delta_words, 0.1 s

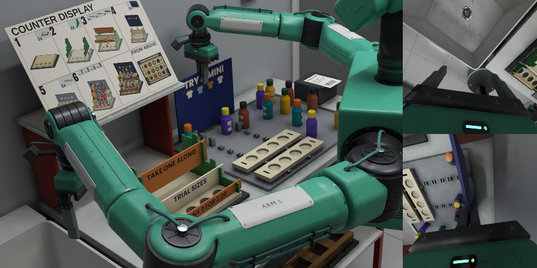R -53 738 1792, 0 100 1, -72 0 70, 5. L -283 679 980, 0 100 0, 32 0 95, 110. Base. Camera 939, -4 46 89, 100 8 0

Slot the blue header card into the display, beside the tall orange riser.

R up 3 tipaway 0 close 5 L right 0 B500500500
